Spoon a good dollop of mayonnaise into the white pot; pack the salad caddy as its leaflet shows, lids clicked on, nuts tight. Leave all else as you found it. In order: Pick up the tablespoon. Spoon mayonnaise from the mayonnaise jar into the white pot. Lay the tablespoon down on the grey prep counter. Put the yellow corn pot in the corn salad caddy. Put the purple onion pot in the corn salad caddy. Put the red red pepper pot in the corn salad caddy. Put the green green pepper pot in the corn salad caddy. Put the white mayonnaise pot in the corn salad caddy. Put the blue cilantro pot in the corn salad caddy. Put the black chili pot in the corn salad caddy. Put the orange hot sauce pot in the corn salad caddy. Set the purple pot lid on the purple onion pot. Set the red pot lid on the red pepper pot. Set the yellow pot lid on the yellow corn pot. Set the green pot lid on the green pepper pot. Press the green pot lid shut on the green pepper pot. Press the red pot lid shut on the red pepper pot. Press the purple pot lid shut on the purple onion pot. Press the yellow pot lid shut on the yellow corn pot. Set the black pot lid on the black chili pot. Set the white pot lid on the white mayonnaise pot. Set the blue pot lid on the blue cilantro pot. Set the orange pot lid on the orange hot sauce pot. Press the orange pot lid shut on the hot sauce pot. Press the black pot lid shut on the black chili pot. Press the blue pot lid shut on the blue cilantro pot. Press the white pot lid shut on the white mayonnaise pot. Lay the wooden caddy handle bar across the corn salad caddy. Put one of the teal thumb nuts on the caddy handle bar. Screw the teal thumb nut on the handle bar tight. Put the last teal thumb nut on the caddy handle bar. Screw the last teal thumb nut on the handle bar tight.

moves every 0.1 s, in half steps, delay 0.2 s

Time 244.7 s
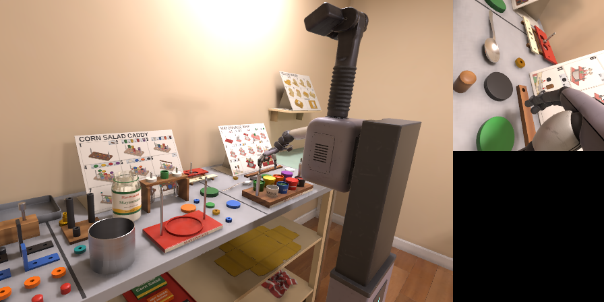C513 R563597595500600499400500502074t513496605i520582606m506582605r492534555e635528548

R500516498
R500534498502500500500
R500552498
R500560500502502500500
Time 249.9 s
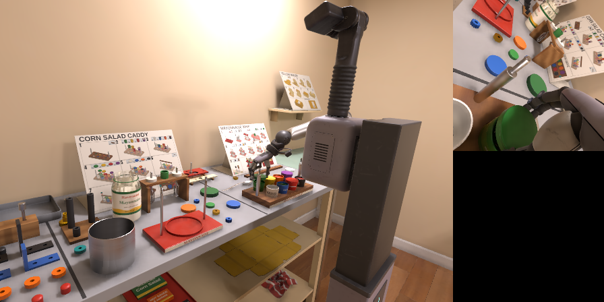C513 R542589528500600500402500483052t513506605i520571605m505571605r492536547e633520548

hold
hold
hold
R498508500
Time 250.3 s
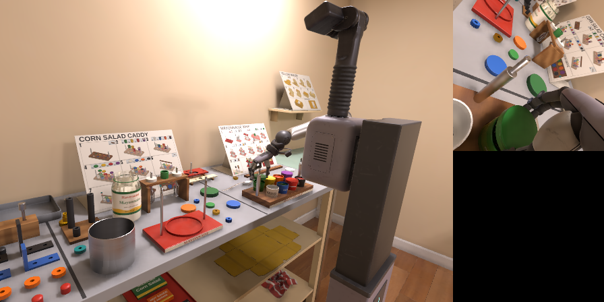C513 R542589528500600500401500483052t513506605i520571605m505571605r492536547e633520548

R500518502500500502500
R500524502
R500524500
R500524498
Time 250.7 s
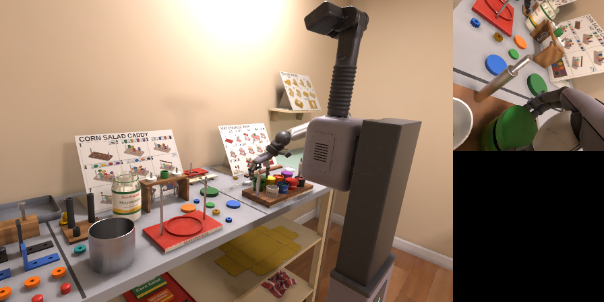C513 R542591528499600500402499483052t513506605i520571605m505571605r492536547e633521549

R498522498
hold
hold
hold
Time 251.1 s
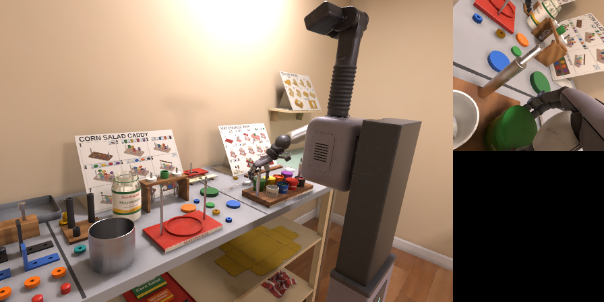C513 R542595528499600500401499483052t513506605i520571605m505571605r492536547e631522549

hold
Rt501514499i499493500m501493499
Rt501500500i500499500m500499500
Rt500499500i500501500m500501500
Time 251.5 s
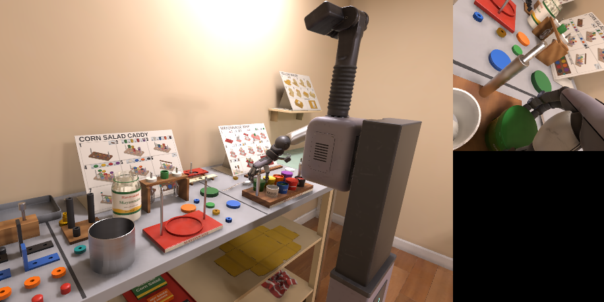C513 R542595528499600500401499483052t513506605i520571606m505571605r492536547e631522549

Rt500498500i500503500m499503500
Rt500497500i500504500m500504500
Rt500493500i500508500m500509500r500499502
Rt500493500i500508500m500509500r500499504
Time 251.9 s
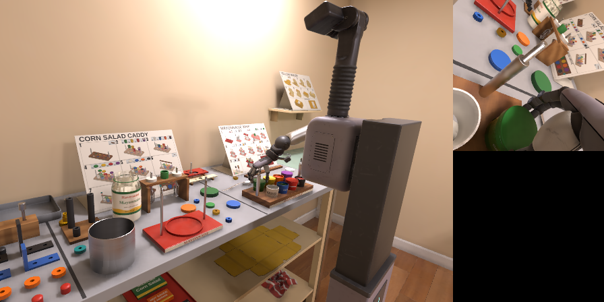C513 R542595528499600500402499483059t513503605i520574606m504574605r492536547e631522549

Rm500507500r500499504
Rr500499505
Rm501501500r500499504
R500492498r500499504
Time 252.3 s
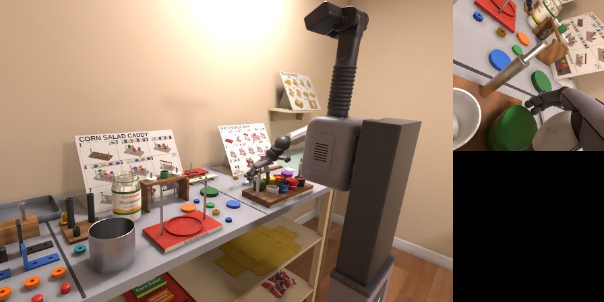C513 R542595528499600500402499483074t513496604i520582606m505582605r492535551e631522549

R500480498r500500502
R500470498
R500466498
R500470498
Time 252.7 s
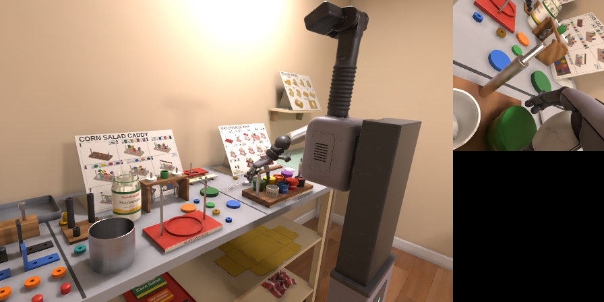C513 R542594528499600500402499483074t513496604i520582606m506583605r492534555e632521549

hold
R498490498
hold
hold
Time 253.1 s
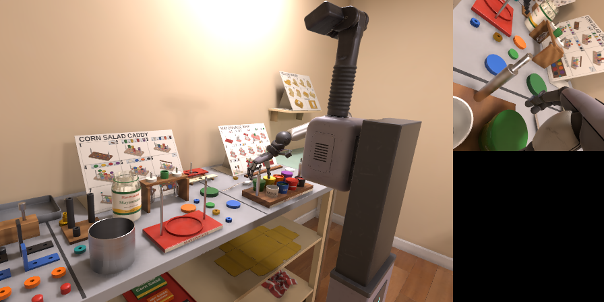C513 R542589528499600500402499483074t513496604i520582606m506583605r492534555e633520548

hold
R500498498500492500500t500509500i500492500m500492500
R500494498500484500500t500512500i500489500m500488500
R500492498502474498500t500511500i500489500m500489500
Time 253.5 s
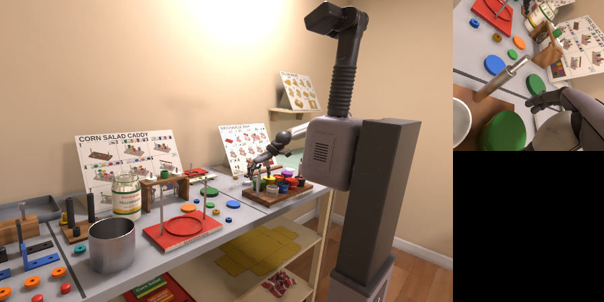C513 R542589528499600500402499483074t513496605i520582606m506583605r492534555e633520548

R498488498502468498500t499511500i500490500m500488500
R498486498500464500500t499511500i500489500m500488500
R498486498500464500500t500503500i500499500m500498500
R500488498500468500500t501514498i499494499m500494498r500500499
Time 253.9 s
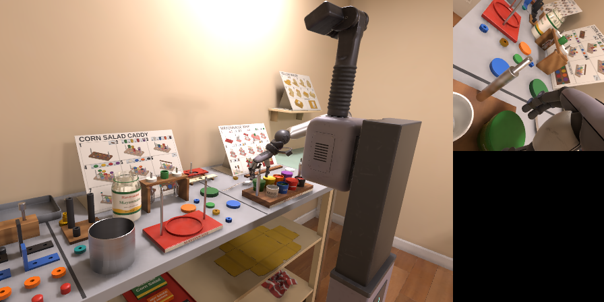C513 R542588528500600500406500467041t512512605i520566606m506565606r492534555e632519548

R500490496500476500500t500503500i500496500m500497500r500500501
R500494496500484500500t500501500i500498500m500499500
Rt501510498i500493499m500494499r500500499
Rt500499500i500499500m500499500r499500500
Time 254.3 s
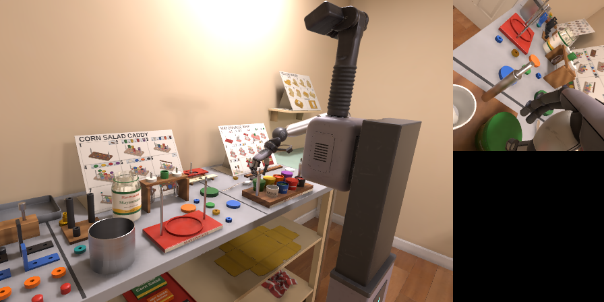C513 R542586528500600500411500454029t513519604i520562605m506561605r492534555e631519549

R498502498
R498518500r500500501
R498534500
R498544500t500499500
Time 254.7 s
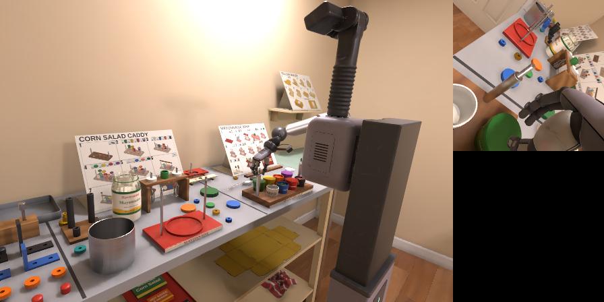C513 R542587528500600500413500452029t513519604i520560605m506560605r491534556e631519549

R498542500e488518504
R498538500
R498534498
R500534498t500501500m500501500
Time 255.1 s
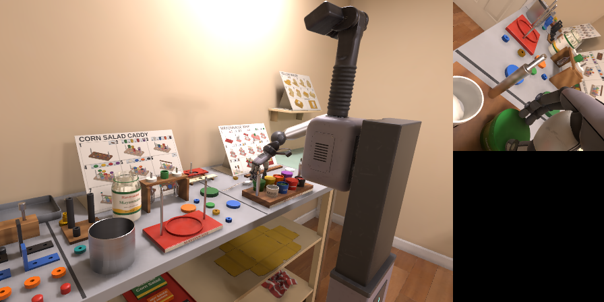C513 R542592528499600500413499452030t513517604i520560605m506560605r492534556e629521550

R500530500
R500512502t500503501
R504490504t500504500i500500501m500499500r500500499
R520472518t501510499i500497500m500496500r500500498
